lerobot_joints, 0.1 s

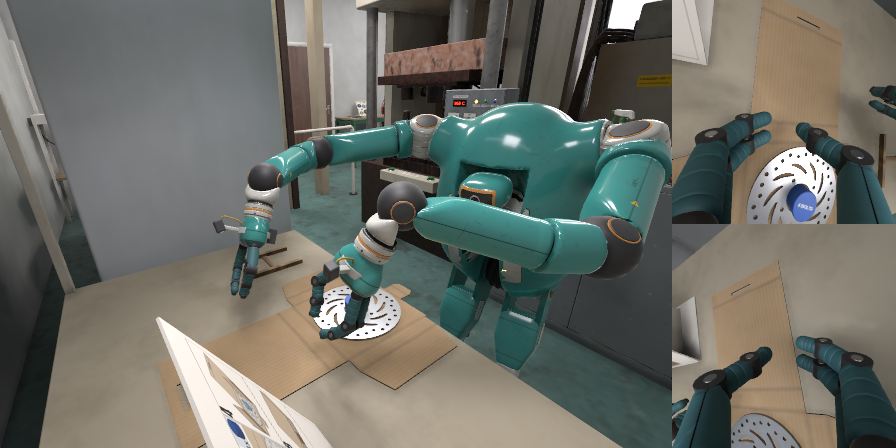R joints 79 59 -61 76 -100 57 -35, 678 -243 80, 49 24 -84, -25 -88 -40, 25, tips 0 -22 145, 12 21 146, -12 21 146. L joints 81 23 -44 69 -122 74 -39, 636 -43 90, 37 -38 -85, -10 -92 37, 26, tips 0 22 145, 12 -22 146, -12 -22 147. Torso joints 467. Base. Camera 932 314 447, -63 -68 -37, -72 69 -3
{"right_j1.pos": 78.7, "right_j2.pos": 59.0, "right_j3.pos": -60.5, "right_j4.pos": 76.0, "right_j5.pos": -100.5, "right_j6.pos": 56.5, "right_j7.pos": -34.7, "right_grip.pos": 20, "right_thumb_x.pos": 0.0, "right_thumb_y.pos": -21.6, "right_thumb_z.pos": 144.8, "right_index_x.pos": 11.5, "right_index_y.pos": 21.0, "right_index_z.pos": 145.9, "right_middle_x.pos": -11.5, "right_middle_y.pos": 20.9, "right_middle_z.pos": 146.1, "left_j1.pos": 80.9, "left_j2.pos": 23.1, "left_j3.pos": -43.9, "left_j4.pos": 69.4, "left_j5.pos": -121.5, "left_j6.pos": 74.2, "left_j7.pos": -39.1, "left_grip.pos": 21, "left_thumb_x.pos": 0.0, "left_thumb_y.pos": 21.8, "left_thumb_z.pos": 145.3, "left_index_x.pos": 11.5, "left_index_y.pos": -21.6, "left_index_z.pos": 146.4, "left_middle_x.pos": -11.5, "left_middle_y.pos": -21.8, "left_middle_z.pos": 146.7, "t1.pos": 466.9, "forward.pos": 0.0, "left.pos": 0.0, "turn_left.pos": 0.0}

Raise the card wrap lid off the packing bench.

{"right_j1.pos": 76.7, "right_j2.pos": 58.6, "right_j3.pos": -59.5, "right_j4.pos": 74.6, "right_j5.pos": -99.8, "right_j6.pos": 54.2, "right_j7.pos": -30.5, "right_grip.pos": 4, "right_thumb_x.pos": 0.0, "right_thumb_y.pos": -7.6, "right_thumb_z.pos": 139.8, "right_index_x.pos": 11.5, "right_index_y.pos": 10.0, "right_index_z.pos": 142.9, "right_middle_x.pos": -11.5, "right_middle_y.pos": 8.9, "right_middle_z.pos": 143.2, "left_j1.pos": 81.7, "left_j2.pos": 21.3, "left_j3.pos": -41.6, "left_j4.pos": 58.9, "left_j5.pos": -120.4, "left_j6.pos": 69.2, "left_j7.pos": -39.1, "left_grip.pos": 15, "left_thumb_x.pos": 0.0, "left_thumb_y.pos": 20.8, "left_thumb_z.pos": 145.3, "left_index_x.pos": 11.5, "left_index_y.pos": -19.6, "left_index_z.pos": 146.4, "left_middle_x.pos": -11.5, "left_middle_y.pos": -18.8, "left_middle_z.pos": 146.7, "t1.pos": 466.9, "forward.pos": 0.0, "left.pos": 0.0, "turn_left.pos": 0.0}
